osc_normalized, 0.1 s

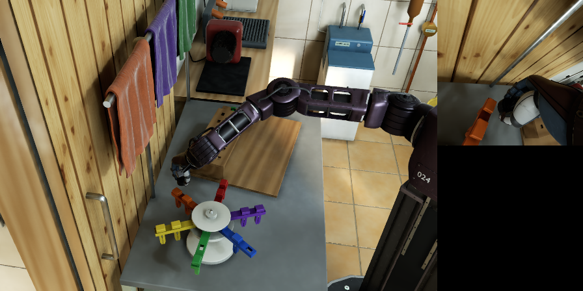R 504 -556 161, 0 0 -100, -5 -100 0, 23, tips 13 21 104, 20 56 105, 6 56 105, -8 36 47, -18 35 43. Base. Camera 1052 212 1093, -51 -57 -65, -75 66 2

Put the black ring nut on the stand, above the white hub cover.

[0.000, 0.018, 0.003, 0.001, 0.001, 0.049, 0.80, 0.000, 0.000, 0.000, 0.000, 0.000, 0.000, 0.000, 0.000, 0.000, 0.000, 0.000, 0.000, 0.000, 0.000, 0.000, 0.000, 0.000, 0.000]
